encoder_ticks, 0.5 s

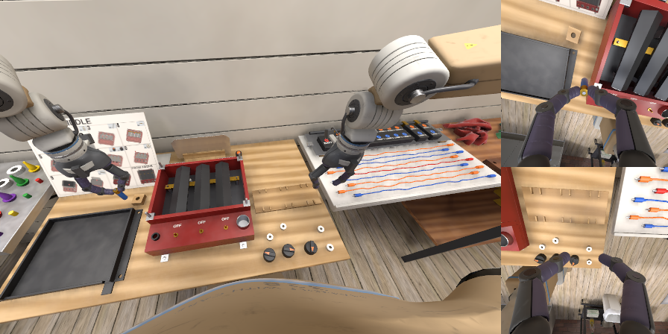R joints 118 40 -115 124 -73 14 -99, 329 -272 1051, 0 0 -100, 0 -100 0, 44, tips 0 -31 146, 0 30 146. L joints 119 41 -121 103 -73 17 -105, 398 325 1054, 1 1 -100, 27 -96 -1, 8, tips 0 12 145, 0 -13 146. Torso joints 591. Base. Camera 93 -11 1456, 63 -10 -77, -15 -99 0
3392,2508,739,3460,1215,2203,920,44,0,-31,146,0,30,146,3397,2511,667,3220,1212,2239,851,8,0,12,145,0,-13,146,591,0,0,2048

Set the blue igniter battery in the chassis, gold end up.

3393,2508,739,3458,1214,2204,919,45,0,-31,146,0,30,147,3355,2502,716,3511,1252,2135,976,0,0,-3,139,0,10,135,591,0,0,2048
